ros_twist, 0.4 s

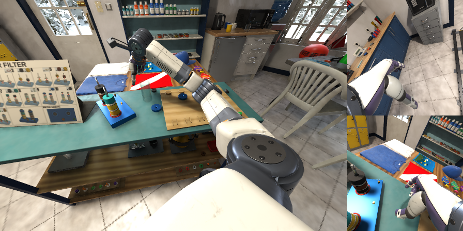R 679 -291 160, 12 25 -96, 90 -44 0, 47, tips 15 4 124, 14 89 125, 6 43 74, -10 40 66, -21 40 59. L 100 731 205, 0 0 -100, 12 -99 0, 96, tips 15 12 123, 21 -106 124, 4 -106 125, -13 -107 122, -28 -104 102. Base. Head -43 44. Camera 110 -56 447, 53 -49 -69, -68 -73 0

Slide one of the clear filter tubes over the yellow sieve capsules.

right_twist: {linear: {x: -0.048, y: -0.091, z: -0.003}, angular: {x: 0.00, y: 0.00, z: 0.00}}
right_gripper: {position: 0.047}
right_thumb: {thumb_x: 0.000, thumb_y: 0.000, thumb_z: 0.000}
right_index: {index_x: 0.000, index_y: 0.000, index_z: 0.000}
right_middle: {middle_x: 0.000, middle_y: 0.000, middle_z: 0.000}
right_ring: {ring_x: 0.000, ring_y: 0.000, ring_z: 0.000}
right_little: {little_x: 0.000, little_y: 0.000, little_z: 0.000}
left_twist: {linear: {x: 0.000, y: 0.000, z: 0.000}, angular: {x: 0.00, y: 0.00, z: 0.00}}
left_gripper: {position: 0.096}
left_thumb: {thumb_x: 0.000, thumb_y: 0.000, thumb_z: 0.000}
left_index: {index_x: 0.000, index_y: 0.000, index_z: 0.000}
left_middle: {middle_x: 0.000, middle_y: 0.000, middle_z: 0.000}
left_ring: {ring_x: 0.000, ring_y: 0.000, ring_z: 0.000}
left_little: {little_x: 0.000, little_y: 0.000, little_z: 0.000}
cmd_vel: {linear: {x: 0.000, y: 0.000}, angular: {z: 0.000}}
head: {pan: 0.00, tilt: 0.00}
